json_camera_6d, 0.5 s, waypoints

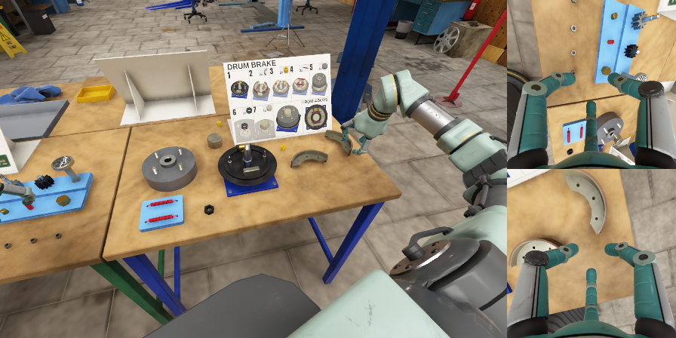R 341 -89 768, -2 43 90, 82 52 -23, 46, tips 0 -31 147, 27 16 146, -27 15 146. L -548 78 503, -25 41 88, -73 -68 11, 56, tips 0 36 147, 31 -18 146, -31 -18 147. Base. Head -31 45. Camera 575, 0 -71 -71
{"right": {"position": [0.341, -0.089, 0.768], "rotation": [0.569, -0.735, 0.369, 0.822, 0.520, -0.231], "gripper": 0.046, "thumb": [0.000, -0.031, 0.147], "index": [0.027, 0.016, 0.146], "middle": [-0.027, 0.015, 0.146]}, "left": {"position": [-0.548, 0.078, 0.503], "rotation": [-0.643, 0.611, -0.462, -0.725, -0.680, 0.109], "gripper": 0.056, "thumb": [0.000, 0.036, 0.147], "index": [0.031, -0.018, 0.146], "middle": [-0.031, -0.018, 0.147]}, "base": [0.000, 0.000, 0.000], "head": [-0.543, 0.779]}

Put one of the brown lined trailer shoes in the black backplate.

{"right": {"position": [0.296, -0.096, 0.769], "rotation": [0.999, -0.054, -0.010, 0.041, 0.861, -0.506], "gripper": 0.046, "thumb": [0.000, -0.031, 0.147], "index": [0.027, 0.016, 0.146], "middle": [-0.026, 0.016, 0.146]}, "left": {"position": [-0.547, 0.078, 0.502], "rotation": [-0.643, 0.611, -0.461, -0.725, -0.680, 0.109], "gripper": 0.056, "thumb": [0.000, 0.036, 0.147], "index": [0.031, -0.018, 0.147], "middle": [-0.031, -0.018, 0.147]}, "base": [0.000, 0.000, 0.000], "head": [-0.543, 0.779]}
